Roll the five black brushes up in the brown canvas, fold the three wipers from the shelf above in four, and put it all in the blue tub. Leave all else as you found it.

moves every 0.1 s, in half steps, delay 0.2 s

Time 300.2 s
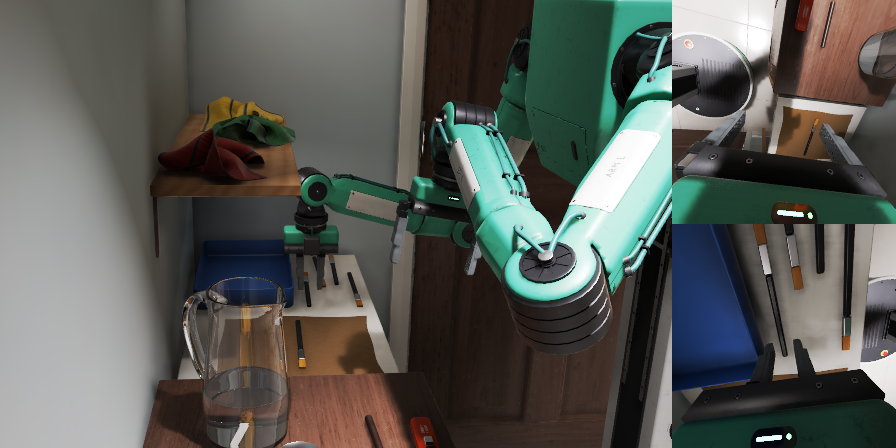C517 R491646604500600499600500509028e576615634 L540598512483598498402483490110e562572425

R498500530
R498502538
R497504544500502500500e502496514
R495506546
R496506538
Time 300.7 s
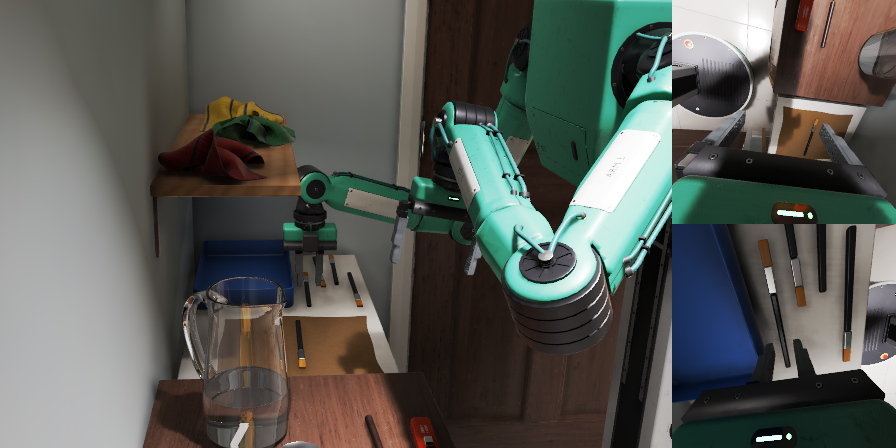C517 R490647611500600499600500509028e576614638 L540598512483598498402483490110e562572425

R498506530
R500506518
R501506510502502500500
hold
hold
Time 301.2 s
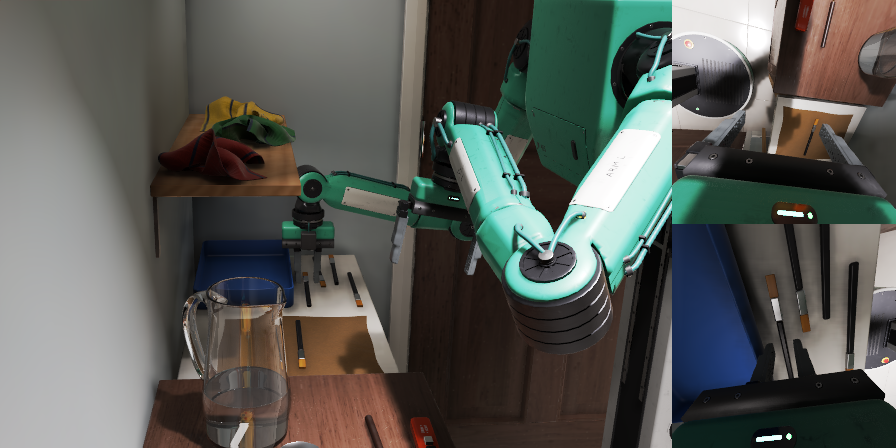C517 R489649619500600499600500509028e577613642 L540598512483598498402483490110e562572425

hold
R502502500
R502506500500498502500
R502512500
R502514500
R502512500
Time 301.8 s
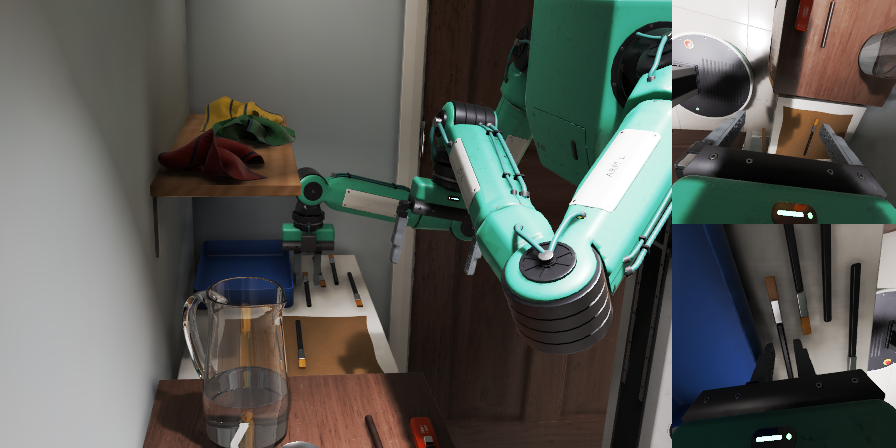C517 R489650620499600500600501509028e578613642 L540598512483598498402483490110e562572425

R502508498
hold
hold
hold
R500498500500498500496
hold
